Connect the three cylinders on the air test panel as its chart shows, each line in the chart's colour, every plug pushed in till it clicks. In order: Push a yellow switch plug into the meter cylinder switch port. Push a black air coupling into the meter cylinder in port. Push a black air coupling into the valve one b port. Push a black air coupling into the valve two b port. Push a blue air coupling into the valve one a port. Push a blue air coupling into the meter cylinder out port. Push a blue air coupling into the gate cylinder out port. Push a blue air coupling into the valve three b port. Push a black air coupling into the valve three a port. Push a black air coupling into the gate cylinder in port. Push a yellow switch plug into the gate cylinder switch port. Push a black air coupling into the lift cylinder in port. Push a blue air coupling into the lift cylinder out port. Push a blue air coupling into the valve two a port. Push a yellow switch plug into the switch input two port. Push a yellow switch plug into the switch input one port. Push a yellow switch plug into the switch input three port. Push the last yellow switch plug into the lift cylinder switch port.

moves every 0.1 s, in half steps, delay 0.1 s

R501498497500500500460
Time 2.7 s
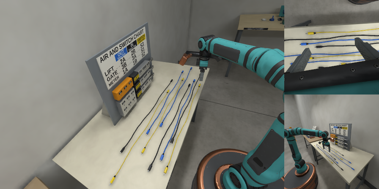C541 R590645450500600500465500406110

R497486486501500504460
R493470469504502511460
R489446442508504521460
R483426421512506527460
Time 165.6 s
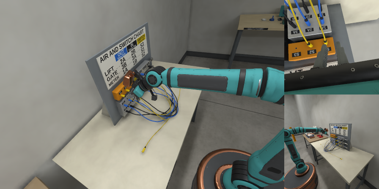C541 R467627393428566523469500405021

R524554431498438500500
R524558431498438500500
R526560429498438500500
R527560430498438500500
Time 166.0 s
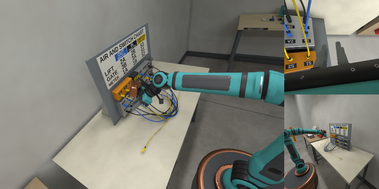C541 R471637380425566495507500400021

R530562432498438500500
R529566431498438499500
R530570432498438499500
R531574433498438499500
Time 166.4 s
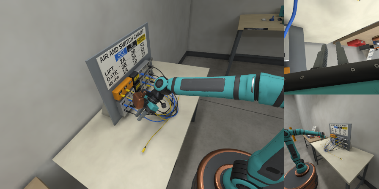C541 R476649367432566467545500410021

R533578436498438499500
R532580439498442499500
R528570447499450499500
R522556459499462499500
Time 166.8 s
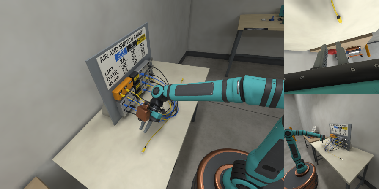C541 R482663355450565444575500434021

R515532476499476498500
hold
R503502498
hold
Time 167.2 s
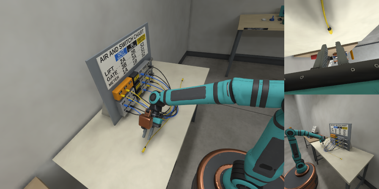C541 R484671350461565435585500448021

hold
R492512486
R482524471
R477536458
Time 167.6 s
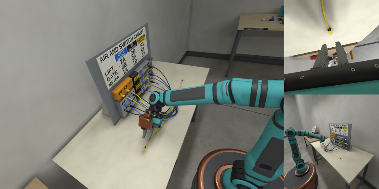C541 R484672349461565435585499448021

R475540454501498502500
R481538465
R488534477
R497526490500500500500
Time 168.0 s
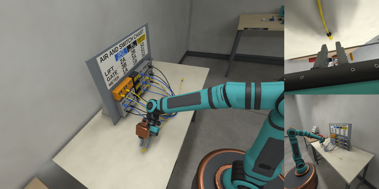C541 R479680342461566435586500449021

R499522494
R500520496
R500518496
R501512497
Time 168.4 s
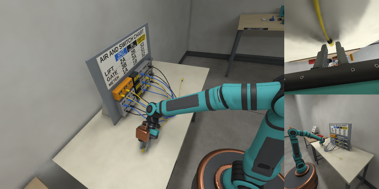C541 R479684341461566435586500449021

hold
hold
R502498499500500500478
hold
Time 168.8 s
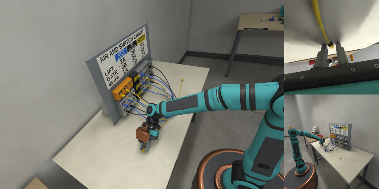C541 R479685340461565435586500449021

hold
hold
R502494499
R500474500
R501448502500502500500
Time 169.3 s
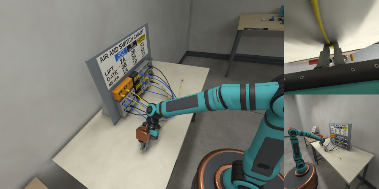C541 R479685340461565435586500449011

R501416513500508500500
R501394529500518500500
R501390558501534502500
R502398583500548500500
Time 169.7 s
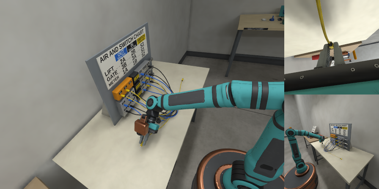C541 R478670344457566438582499443011

R503406600500556500500
R502410605501560501500
R502412606501562501500
R504412606502562501500
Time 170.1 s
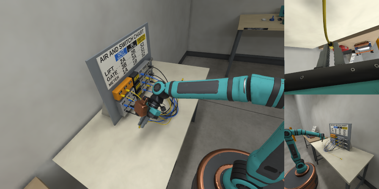C541 R479652362438566456557499418011

R506418607502562501500
R506424608502562501500
R507436610502562501500
R507446610502562501500
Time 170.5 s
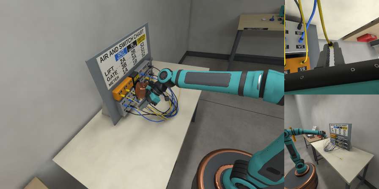C541 R479638382426566483522499402011

R510460609502562500500
R510472609502562500500
R511486610502562500500
R508496610502560500500
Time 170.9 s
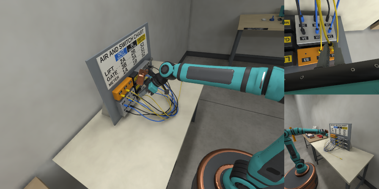C541 R481631403426566512483499402011

R491502605502554500500
R468508597502542499500
R451514575502526499500
R450514552503514501500
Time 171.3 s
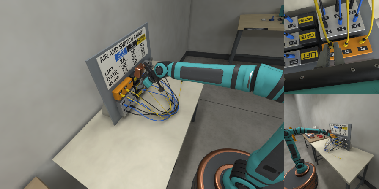C541 R478632422433566534453499412011

R466508525
hold
hold
hold
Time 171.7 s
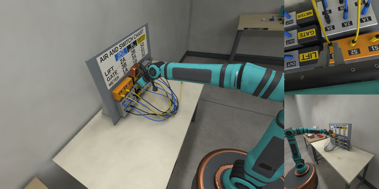C541 R472633427435566538450500414011

R499498498
hold
hold
hold
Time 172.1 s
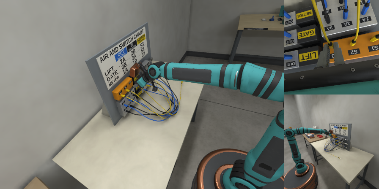C541 R472634427435566538450500413011

hold
R502496499
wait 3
R499496498
R496496500
R493498504
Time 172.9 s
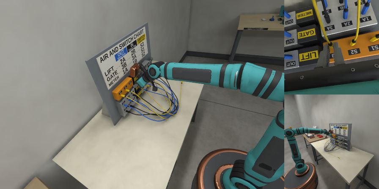C541 R472633427435566538450500413011

R491498505
R491498505
R490496503
R490496503
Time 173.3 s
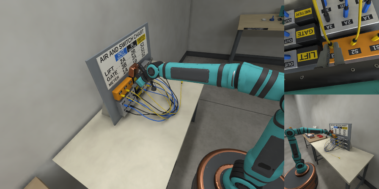C541 R470633428435566538450500414011

R490496506
R488496507
R488498507
R488498507
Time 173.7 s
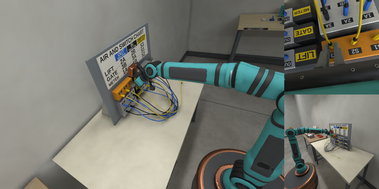C541 R468633429435566537450500413011

R486498508
R486498508
hold
R502498499501500502500
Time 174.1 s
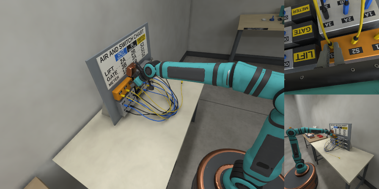C541 R467633430435567537450500413011

hold
hold
hold
hold
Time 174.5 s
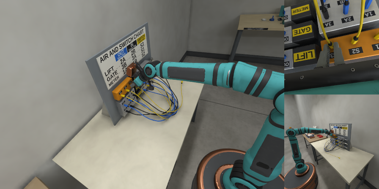C541 R467633430435566537450500413011

hold
hold
R502496499500500500514
R502496499500500500510
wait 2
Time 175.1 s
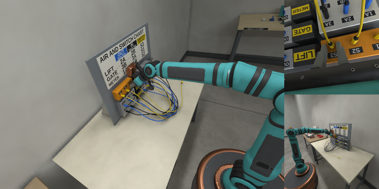C541 R467633430435566537450500413021

R504494495
R518482487
R537464481
R571450482503510501500
R598448494502520499500
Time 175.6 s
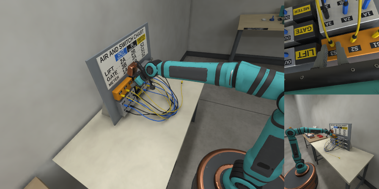C541 R470631428435566537450500413021

R618468525500538500500
R624496558500550500500
R623516578500560500500
R621524585500562500500
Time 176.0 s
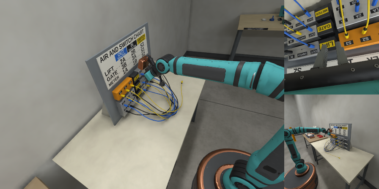C541 R490625432443566550434500425021

R623524585501564499500
R626528586501564498500
R624532584501564498500
R623538582501562498500
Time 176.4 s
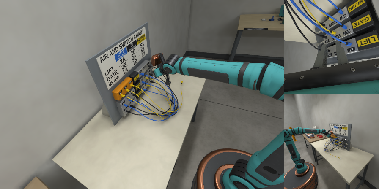C541 R512630448467566567410499456021

R618548578501560498500
R615556574501560498500
R612566571500558498500
R609574568502556498500
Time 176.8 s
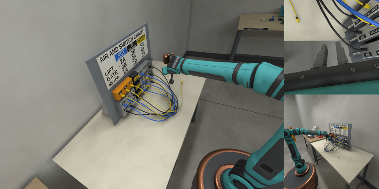C541 R534638462494566575400499493021

R603578564502552498500
R597576558502550498500
R582566548500542498500
R564550537499534498500
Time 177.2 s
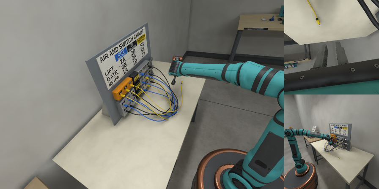C541 R553652475519566573403499526021

R538528519
hold
hold
R502498499
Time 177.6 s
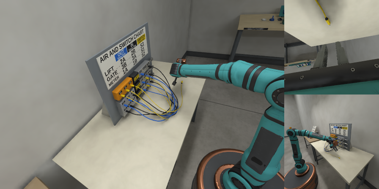C541 R562659480530566569408500540021

R500498500500502500500
hold
hold
R507516506500496500500
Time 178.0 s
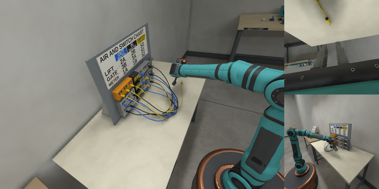C541 R562659480531566569409500541021

R514536516502490499500
R520558531502486499500
R522570538500484500500
R523574543500488500500
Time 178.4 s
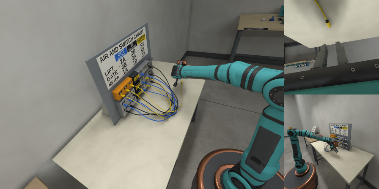C541 R563665483528565570407500536021

R519566540500492500500
R513552527
R507538515
R504526505
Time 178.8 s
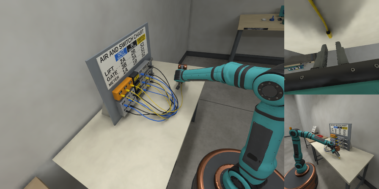C541 R567679491523566571405501531021

R503520503
R503520501
R503518501
R502512499
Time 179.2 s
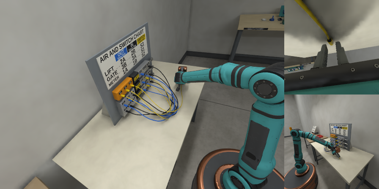C541 R567684492523566572405500531021

hold
hold
R501498497500500500478
hold
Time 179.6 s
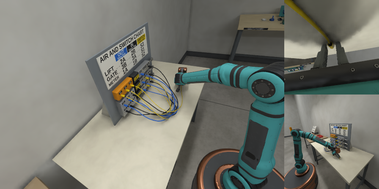C541 R567685492523566572405500531022

hold
hold
R501494497
R501472497
R499444498500498500500
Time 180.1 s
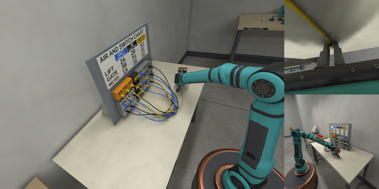C541 R567685492523566572405500531011

R489410493501492502500
R475388487501482502500
R449380478500466500500
R427386468502452499500
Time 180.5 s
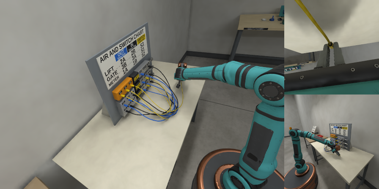C541 R565672491519566573403500526011

R413396463502444500500
R406400459500440502500
R407402459500438502500
R409404456500438502500
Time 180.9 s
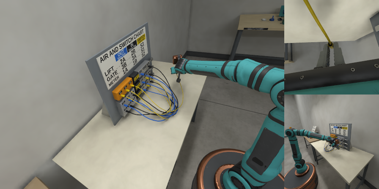C541 R550652485496566575400501494011

R410412457502440502500
R409418455499440502500
R409430453499438502500
R406442451499436502500
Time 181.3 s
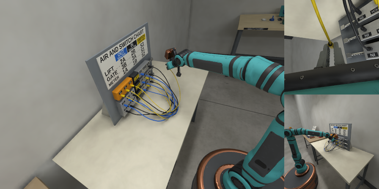C541 R534636477468566568410501457011

R406464450501436503500
R406484449500436503500
R404504465499446501500
R405520486499458501500
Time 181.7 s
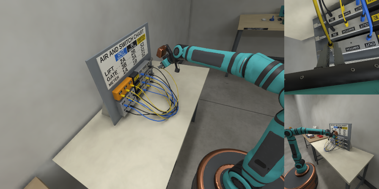C541 R516628469444566551434501425011

R412526508498474501500
R427522519
R455512518
R480502509
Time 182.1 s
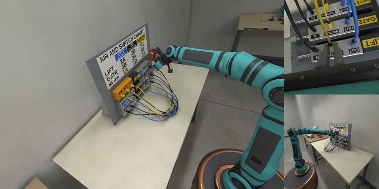C541 R500632469435566538450500414011

R496498500
hold
hold
hold
R497498499
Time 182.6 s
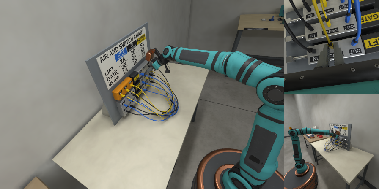C541 R497633470435566538450500413011

R494498501
R492498502
R491496505
R491496505
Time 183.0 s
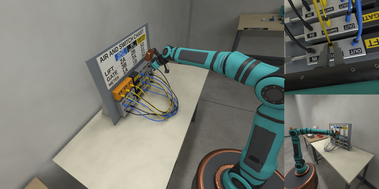C541 R496633471435566538450500413011

R490498503
R490498503
R489498504
R489498504
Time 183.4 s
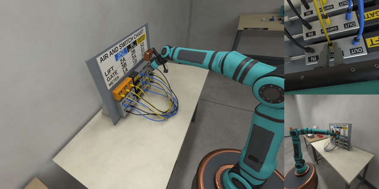C541 R494633472435566538450500413011

R489498504
R488498507
R486498508
R488498507
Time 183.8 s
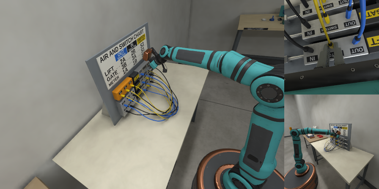C541 R493633473435566538450500413011

R501496497500500500500
R501498497501500502500
hold
hold
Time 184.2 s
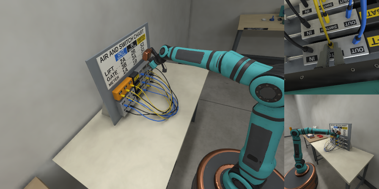C541 R492633473435566538450500413011

hold
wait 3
R501498497501500502514
R501498497501500502510
hold
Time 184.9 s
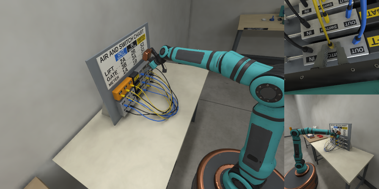C541 R492633473435566538450500413023

hold
R505492497
R517480490
R534464478
R554446457
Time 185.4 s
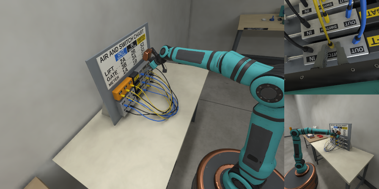C541 R493632473435565538450500413021

R565438441
R569440419
R566450402
R561458391
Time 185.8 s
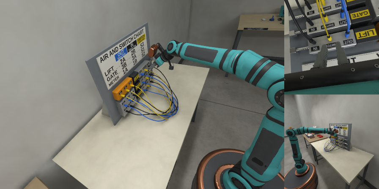C541 R504622463434565538450500413021

R556466385499498498540
R553470384499498498540
R553470384499500498540
R554470384500500500540
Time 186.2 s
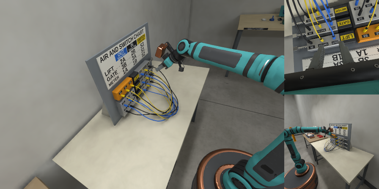C541 R515616442434565538450500413047

R549470389500500500540
R541476407500500500524
R532482431
R519490461
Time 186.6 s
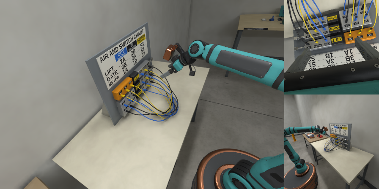C541 R524611422434565538450500413110

R509494483
hold
hold
hold
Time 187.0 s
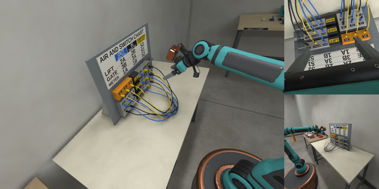C541 R526610417435565538450500413110

hold
hold
R503498498
hold
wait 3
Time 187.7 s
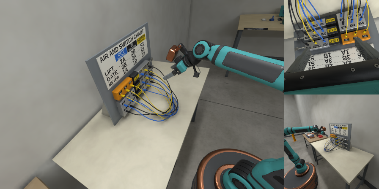C541 R526610417434565538450500413110

hold
hold
hold
hold
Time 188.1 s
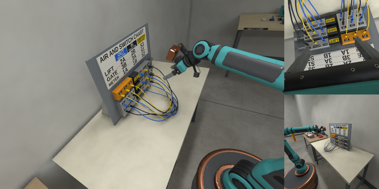C541 R526610417434565538450500413110

hold
